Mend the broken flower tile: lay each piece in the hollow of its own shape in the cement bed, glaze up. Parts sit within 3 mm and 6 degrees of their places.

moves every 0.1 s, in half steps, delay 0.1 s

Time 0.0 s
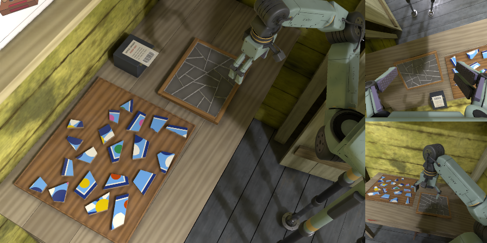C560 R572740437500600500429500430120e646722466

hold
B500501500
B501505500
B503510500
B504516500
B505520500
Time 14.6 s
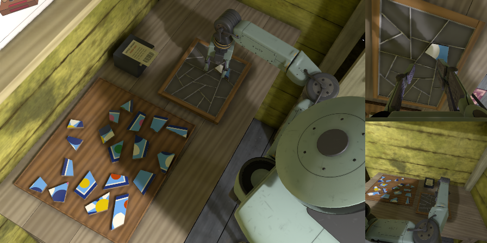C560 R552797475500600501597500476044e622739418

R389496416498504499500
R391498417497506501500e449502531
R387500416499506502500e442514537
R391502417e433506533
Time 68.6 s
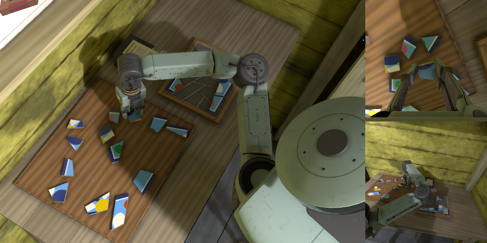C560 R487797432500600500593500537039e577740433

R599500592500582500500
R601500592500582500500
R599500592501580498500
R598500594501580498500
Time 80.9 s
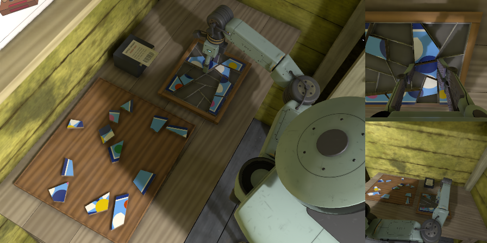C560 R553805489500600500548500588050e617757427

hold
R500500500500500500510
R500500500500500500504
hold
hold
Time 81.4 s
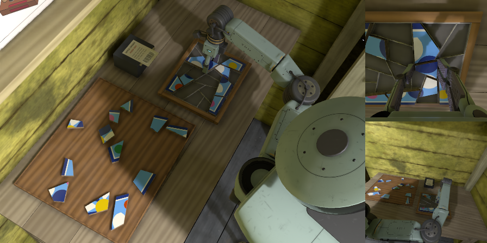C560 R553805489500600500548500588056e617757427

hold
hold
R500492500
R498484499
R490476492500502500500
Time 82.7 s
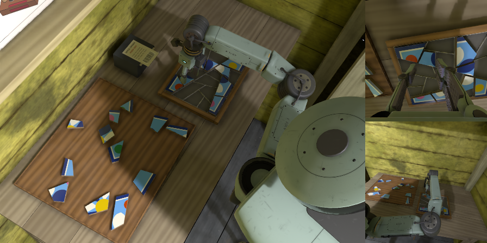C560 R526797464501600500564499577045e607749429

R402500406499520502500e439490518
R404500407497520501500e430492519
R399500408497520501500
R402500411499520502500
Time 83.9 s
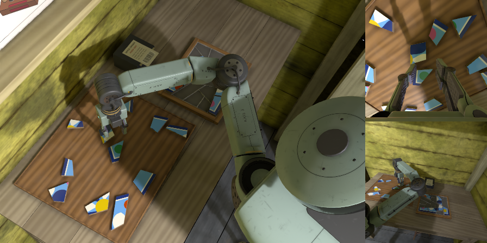C560 R463797404500600500591500541045e547739428

R403502409500520500500
R407506411500520500500
R413508417501518503500
R429512435501514503500
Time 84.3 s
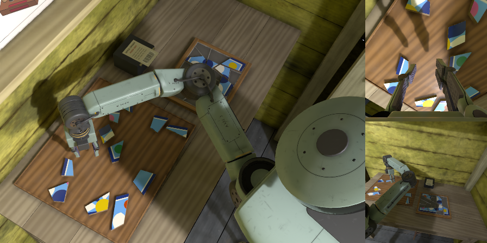C560 R443797384501600500596499527045e524740416

R448516453499510502500
R468518472499506502500
R483518484499504502500
R493514495
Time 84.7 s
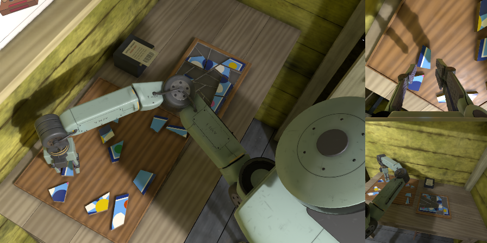C560 R433801375501600500598499520045e516742410

R498512499
R499510502
R499506502
R500502500
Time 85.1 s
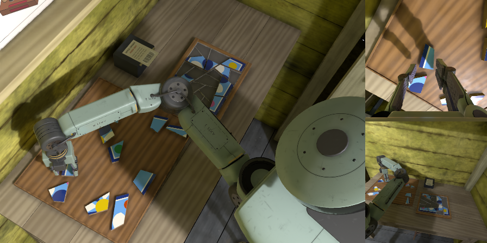C560 R432803374500600500598500520045e515743410

hold
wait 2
R500508500
R500514500
R500516500
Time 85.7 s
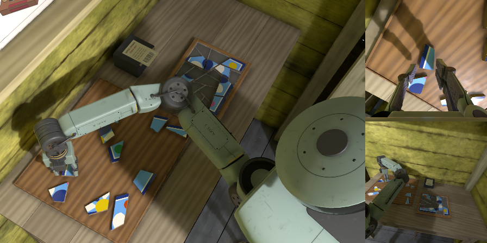C560 R432804374500600500598500520045e515743410

R500512500
R500508500
R500504500
hold
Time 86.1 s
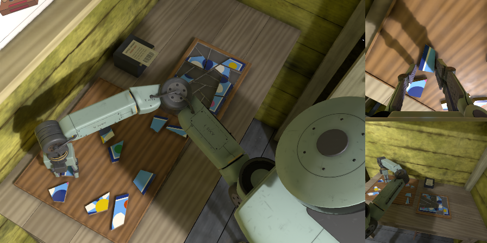C560 R432807374500600500598500520045e515744410

R500500500500500500487
hold
hold
hold
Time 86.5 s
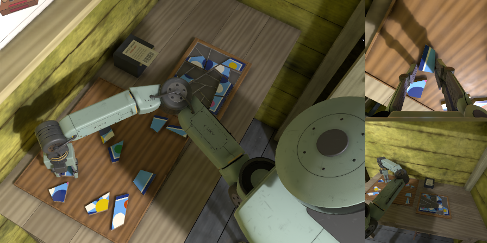C560 R432807374500600500598500520038e515744410

hold
hold
hold
hold
R500492500
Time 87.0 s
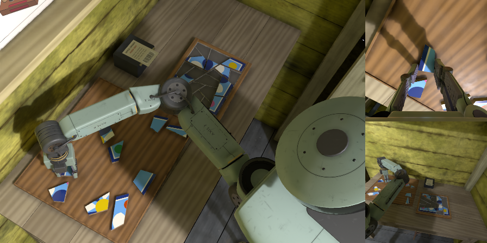C560 R432807374500600500598500520037e515744410

R502484501
R509474506500496500500
R520468515500490500500
R545468533500478500500
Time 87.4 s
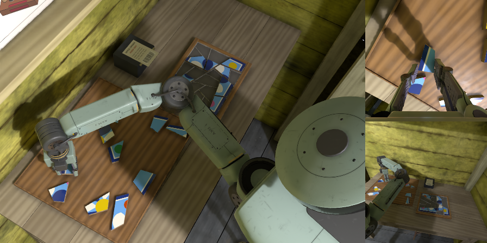C560 R434802376500600500597500523037e517742411

R570470552500464500500
R591478567500452500500
R605486577501444498500
R607494578499442497500
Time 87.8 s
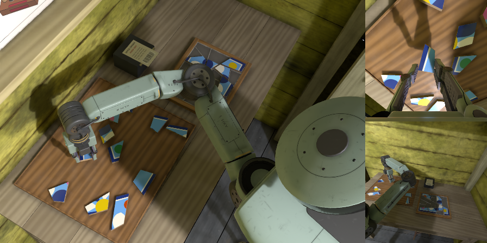C560 R452797389499600500585501553037e536739423

R611498582499440497500e615522553
R611500582501440498500
R609502578501442498500
R609500578499442497500
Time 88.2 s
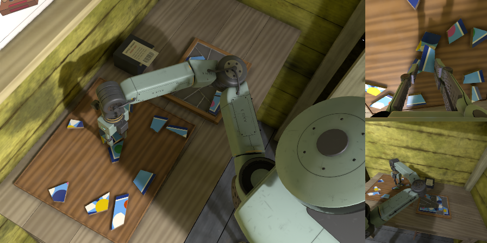C560 R476797406499600500554500584037e562744433

R611500582499440497500
R611500582501440498500
R610502581501442498500
R609502578501442498500e615506482
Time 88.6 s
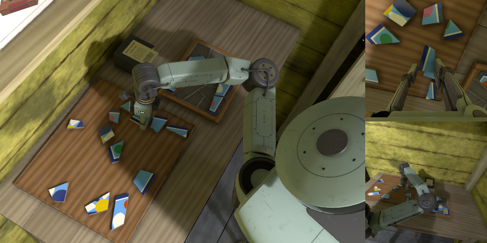C560 R499797423500600500513500599037e588750435

R610500581501442498500e612504474
R607500578500442500500e603506468
R610502581498440499500e597498462
R609500578501442498500e585502461
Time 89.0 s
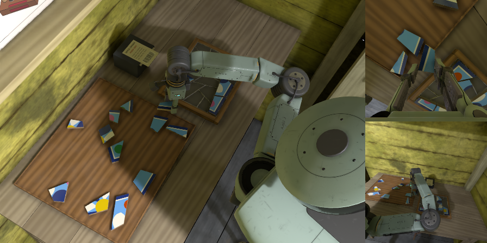C560 R523797441499600499470500595037e611751428

R609498578501442498500e576492457
R608500580501440498500e567494458
R610500581501440498500e559502461
R607500578500442500500e550494462
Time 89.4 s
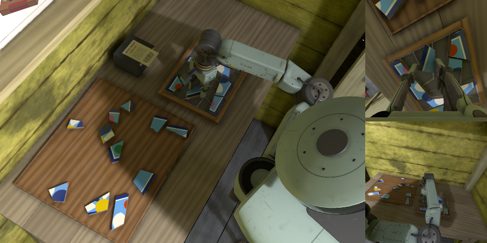C560 R546797458500600500433500574037e626751419

R608500580500442500500e541496467
R608500580503442499500
R600504573503444499500
R582508559503454499500
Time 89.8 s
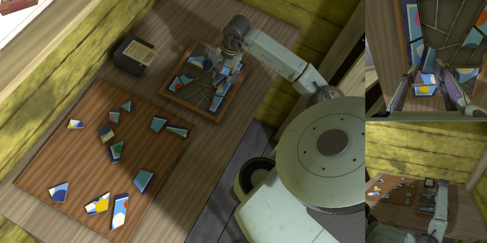C560 R569797474500600499409500540037e634752414

R556510542501468498500
R536512529501478498500
R519512516500486500500
R510512508
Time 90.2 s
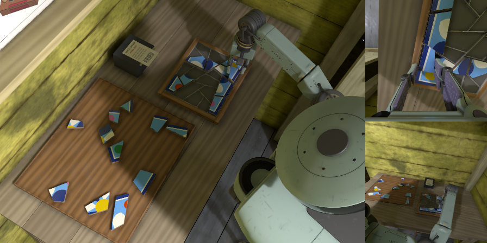C560 R578799481500600500403500523037e635755413

R503510503
R500508500
R498504499
R500502500
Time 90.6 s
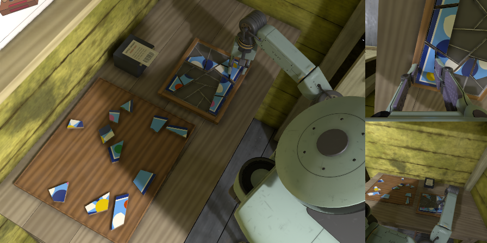C560 R579801482500600500403500523037e635756413

hold
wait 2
R498506499
R498510499
R500510500
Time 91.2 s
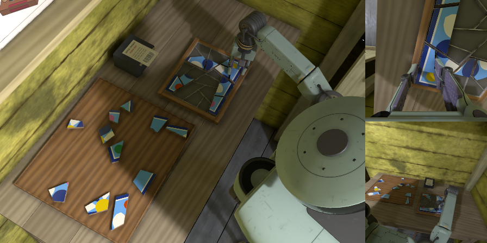C560 R578803482500600500403500523037e635756413

R500508500
hold
hold
hold
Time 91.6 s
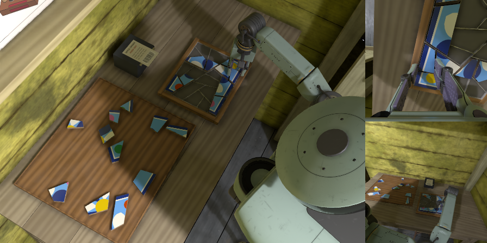C560 R578804482500600500403500523037e636757413

hold
R500500500500500500510
R500500500500500500504
hold
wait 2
